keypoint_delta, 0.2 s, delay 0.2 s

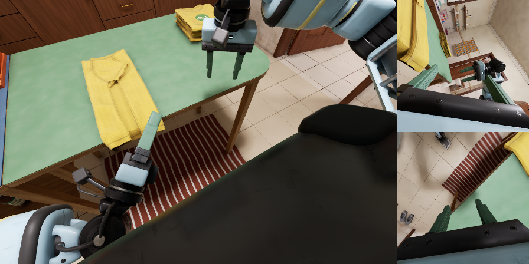R 65 288 368, 0 100 -1, -100 0 9, 58. L -104 300 201, 26 -18 95, 39 -88 -27, 110. Base. Head -30 58. Camera 395, 0 85 53, 100 0 0

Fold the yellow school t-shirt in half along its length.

R500500500500499500500500500 L471523479405507534455532487 E501500
